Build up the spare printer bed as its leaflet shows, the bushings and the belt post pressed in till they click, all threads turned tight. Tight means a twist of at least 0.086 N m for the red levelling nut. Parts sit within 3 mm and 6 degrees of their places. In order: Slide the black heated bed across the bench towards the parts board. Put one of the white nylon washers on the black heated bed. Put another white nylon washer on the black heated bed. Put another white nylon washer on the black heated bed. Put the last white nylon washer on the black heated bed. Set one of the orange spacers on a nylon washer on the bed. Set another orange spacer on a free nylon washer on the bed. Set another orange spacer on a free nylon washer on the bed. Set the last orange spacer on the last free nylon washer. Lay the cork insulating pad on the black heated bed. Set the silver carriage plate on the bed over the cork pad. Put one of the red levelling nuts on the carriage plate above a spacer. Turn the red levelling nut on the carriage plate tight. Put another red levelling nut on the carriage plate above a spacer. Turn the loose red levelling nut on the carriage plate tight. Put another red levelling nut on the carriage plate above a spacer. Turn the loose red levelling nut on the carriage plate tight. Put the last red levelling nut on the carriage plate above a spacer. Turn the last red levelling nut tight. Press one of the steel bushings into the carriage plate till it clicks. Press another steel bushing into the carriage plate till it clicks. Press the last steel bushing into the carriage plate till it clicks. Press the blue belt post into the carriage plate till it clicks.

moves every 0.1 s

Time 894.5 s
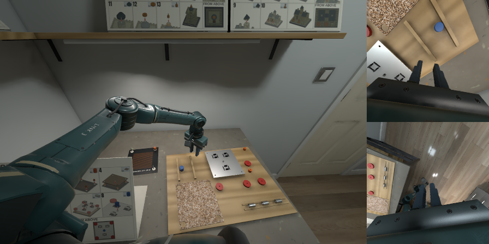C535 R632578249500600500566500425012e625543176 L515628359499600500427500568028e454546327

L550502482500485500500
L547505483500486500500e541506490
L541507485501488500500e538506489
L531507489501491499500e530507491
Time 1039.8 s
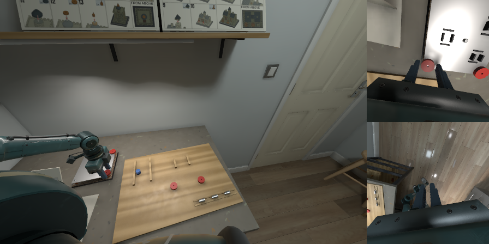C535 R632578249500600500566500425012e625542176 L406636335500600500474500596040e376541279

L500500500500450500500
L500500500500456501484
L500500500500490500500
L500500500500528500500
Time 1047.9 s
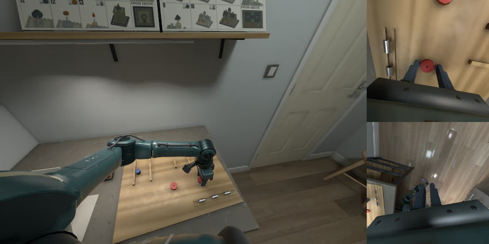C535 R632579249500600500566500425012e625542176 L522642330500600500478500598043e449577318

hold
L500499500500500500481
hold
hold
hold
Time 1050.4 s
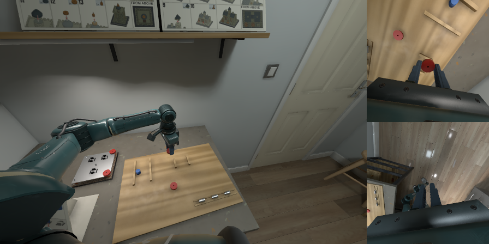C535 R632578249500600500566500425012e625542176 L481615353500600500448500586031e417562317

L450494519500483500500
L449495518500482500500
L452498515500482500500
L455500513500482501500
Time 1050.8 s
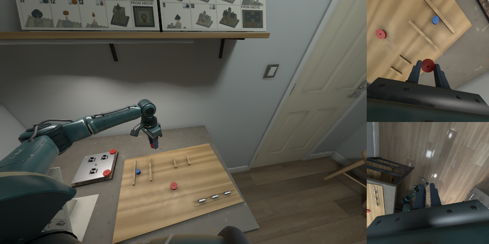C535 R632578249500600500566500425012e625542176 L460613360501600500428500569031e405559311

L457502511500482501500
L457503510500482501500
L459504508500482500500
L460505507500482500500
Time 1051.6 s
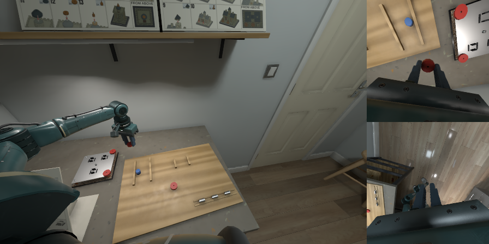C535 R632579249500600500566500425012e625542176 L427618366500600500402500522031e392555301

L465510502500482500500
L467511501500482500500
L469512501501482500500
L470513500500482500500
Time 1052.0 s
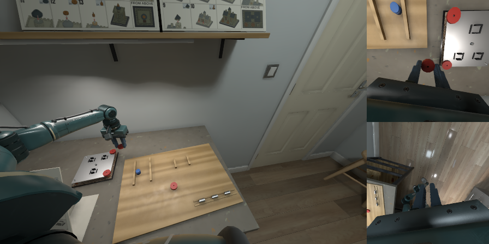C535 R632579249500600500566500425012e625542176 L413623366500600500400500495031e388554297

L470513499500482500500
L471514500500482501500
L473513499500483501500
L476512499500485500500
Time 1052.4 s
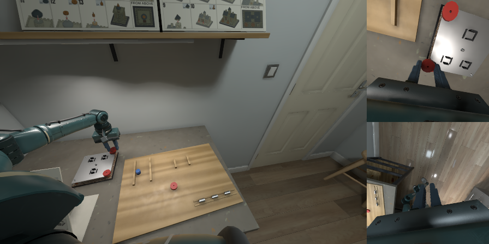C535 R632578249500600500566500425012e625542176 L402628366500600500404500472031e387555295

L481509499501488500500
L487506500501492500500
hold
L499501500
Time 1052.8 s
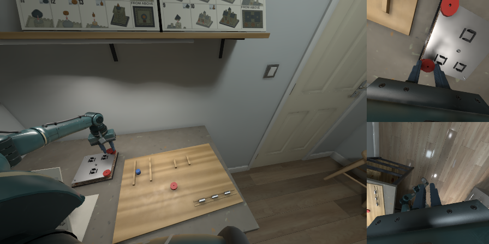C535 R632578249500600500566500425012e625542176 L396631365500600500408500460031e386555294

hold
hold
L500500500 B499502500
B496507500
B492514500
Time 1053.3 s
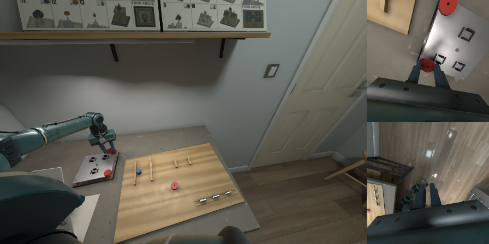C535 R632579249500600500566500425012e626542176 L396631365500600500408500461031e387555294

B488521499
B484527499
B482531499
B481534499
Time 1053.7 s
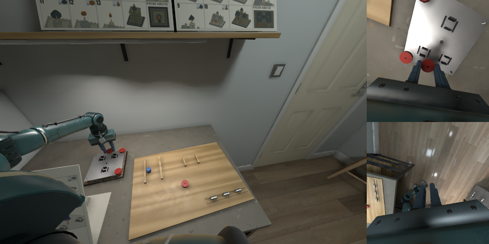C535 R632579249500600500566500425012e627542177 L396631365500600500408500461031e388555294

B481533499
B482531499
B484528499
B487523499
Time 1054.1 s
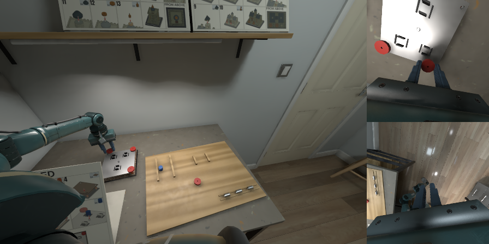C535 R632578249500600500566500425012e627542177 L396631366500600501408500461031e388555294

B491517500
B495509500
hold
hold
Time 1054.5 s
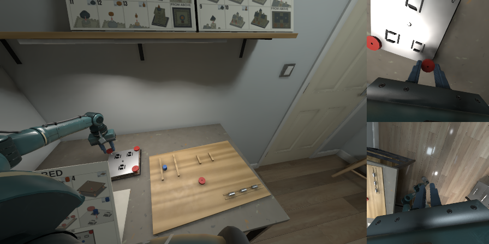C535 R632578249500600500566500425012e625542176 L396631365500600500408500461031e386555294

hold
hold
hold
hold
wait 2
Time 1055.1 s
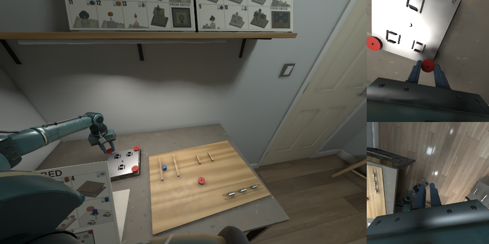C535 R632579249500600500566500425012e625542176 L396631365500600500408500461031e386555294

L499505500
L498510501
L499510501
L499508500
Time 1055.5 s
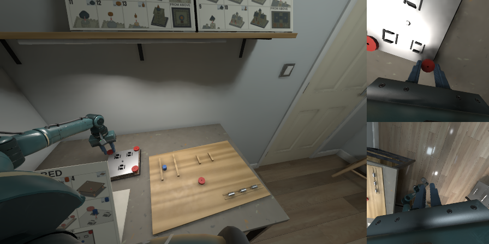C535 R632578249500600500566500425012e625542176 L396634366500600500408500461031e387556294

L500506500
L500506500
L500504500
hold
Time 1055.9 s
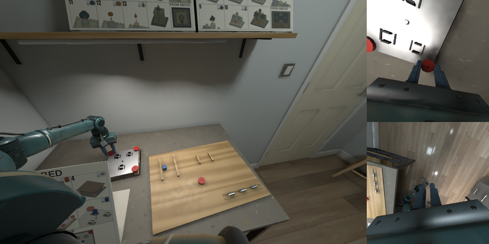C535 R632579249500600500566500425012e625542176 L396636366500600501408500461031e388557295

hold
L500501500500521500500
L500501500500542500500
L500501500500551500500
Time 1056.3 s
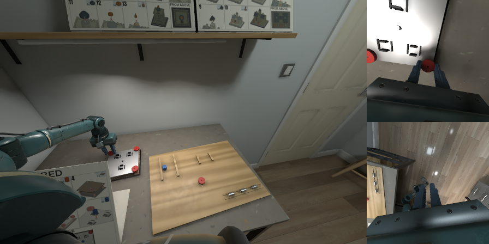C535 R632579249500600500566500425012e625542176 L396636366500600501401500489031e387558295

L499501500500552500500
L499501500500552500500
L499501500500551501500
L499501500500551501500
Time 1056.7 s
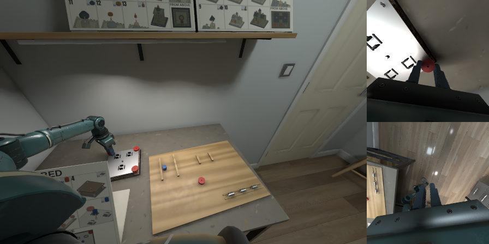C535 R632579249500600500566500425012e625542176 L396636366500600501420500560030e387558295

L499501500500551500500
L498501500500551500500e500497501
L498501500500551501500
L498501500500551501500
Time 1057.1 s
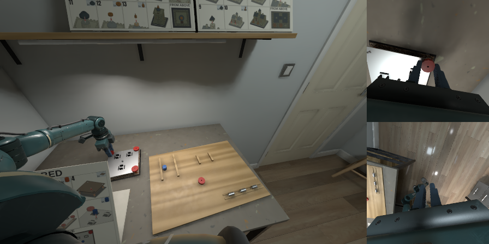C535 R632579249500600500566500425012e625542176 L396637366500600500483500599030e387557295

L499501500500551500500
L499501501500552500500
L499501501500552500500
L499501501500552500500
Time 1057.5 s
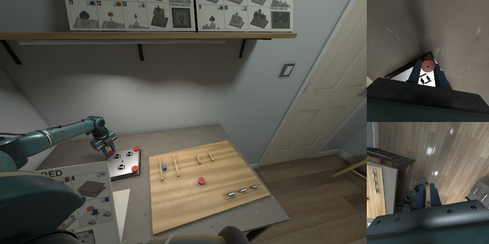C535 R632579249500600500566500425012e625542176 L396637366500600500555500583030e388558295

L499501501500551500500
L499501501500551500500
L499501501500548500500e500497501
L500501501500531500500
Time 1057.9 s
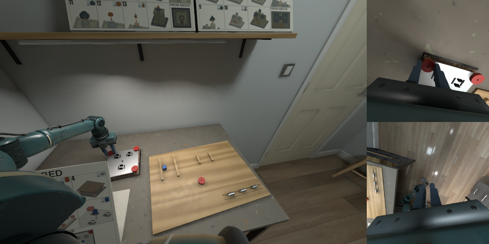C535 R632579249500600500566500425012e625542176 L396636366500600500597500525030e387557295

hold
hold
hold
L500501501500478500510
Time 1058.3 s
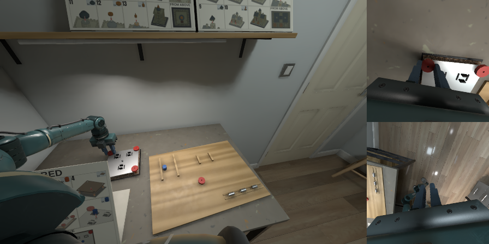C535 R632578249500600500566500425012e625542176 L396636366500600500599500514030e387557295

L500501501500456500500
L500500500500446500500
L501499500500446500500
L500500500500446500500
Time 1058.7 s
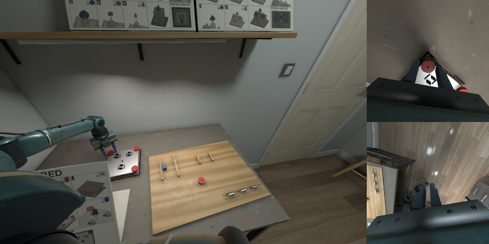C535 R632578249500600500566500425012e625542176 L396636366500600500573500568040e388557295

L500501500500446501500
L500500500500446501500
L501499500500447500500e500497501
L500499500500446500500
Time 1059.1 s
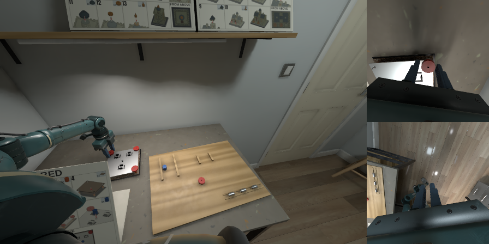C535 R632578249500600500566500425012e625542176 L396637366500600500494500600040e388557295

L499500500501445500500
L500501500500446500500
L500500500500447500500
L501500500500446500500
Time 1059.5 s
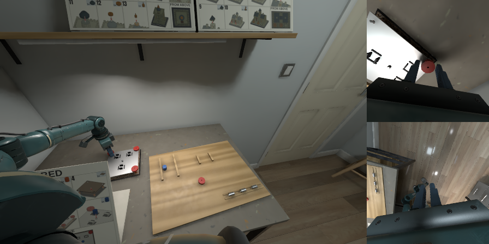C535 R632578249500600500566500425012e625542176 L396637366500600500425500566040e388558295

L500500500500445500500
L500500500500446500500
L500500500500446500500
L500500500500446500500e500497501
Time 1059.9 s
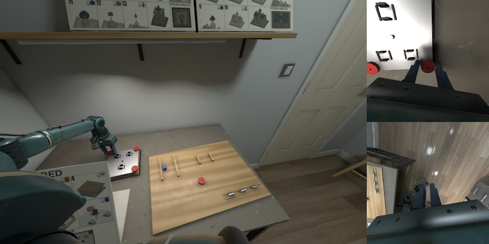C535 R632579249500600500566500425012e625542176 L396637366500600500400500492040e388558294

L500500500500447500500
L500499500500446500500
L500500499500446500500
L500500500500446500500
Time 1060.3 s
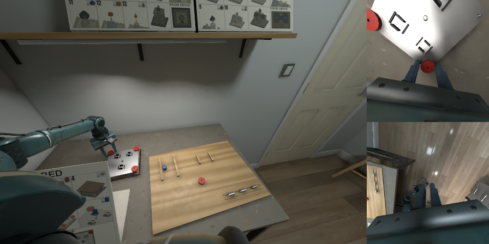C535 R632579249500600500566500425012e625542176 L396637366500600500428500430040e388558295

L500500500500446500500
L500500500500446500500
L500500500500453500484
L500500500500490500500
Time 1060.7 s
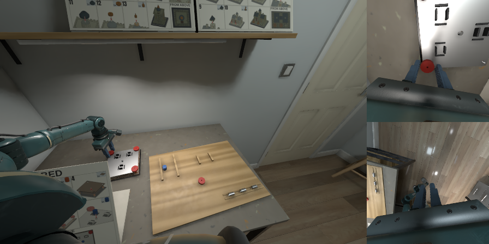C535 R632579249500600500566500425012e625542176 L396637366500600500505500400035e388558294

L500500501500530500500
L500500500500550500500e500496501
L500500500500553500500
L500500500500554500492
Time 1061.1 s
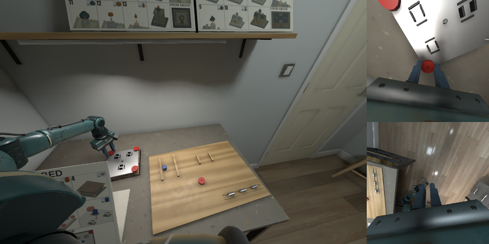C535 R632579249500600500566500425012e625542176 L396637366500600500450500413030e388558295

L500500500500554500500
L500500500500554500500
L500500501500554500500
L500500501500554500500
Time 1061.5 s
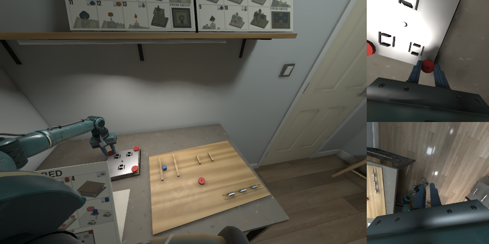C535 R632579249500600500566500425012e625542176 L396637366500600500403500474030e388558295

L500500500500554500500
L500500500500553500500
L500500500500553500500
L501500500500554500500e500498502
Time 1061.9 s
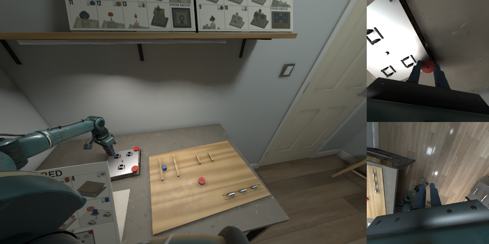C535 R632579249500600500566500425012e625542176 L396637366500600501414500551030e388558294

L501500500500554500500
L501500500499554500500
L501500500499554500500
L501500500500554500500
